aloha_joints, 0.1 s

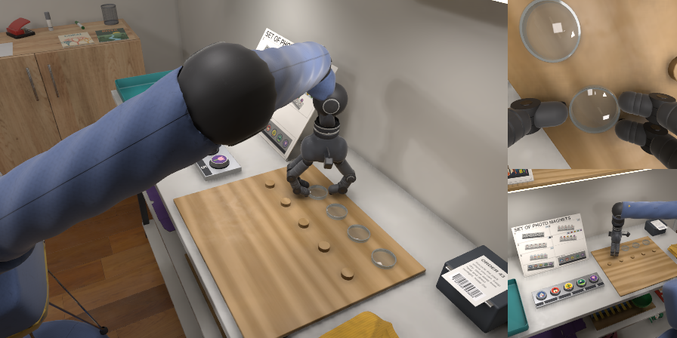R joints 127 25 -129 89 -69 33 -1, 853 -197 19, 0 1 -100, -86 51 0, 46, tips 0 -35 158, 15 34 160, -15 34 160. Torso joints 371. Base. Camera 338 -868 672, 36 74 -57, 90 -44 0
[2.220, 0.444, -2.254, 1.561, -1.199, 0.578, -0.015, 0.30, 0.000, -0.035, 0.158, 0.015, 0.034, 0.160, -0.015, 0.034, 0.160, 0.371, 0.000, 0.000, 0.000]

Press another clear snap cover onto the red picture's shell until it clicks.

[2.218, 0.445, -2.252, 1.561, -1.199, 0.575, -0.014, 0.30, 0.000, -0.033, 0.158, 0.015, 0.031, 0.160, -0.015, 0.032, 0.160, 0.373, 0.000, 0.000, 0.000]
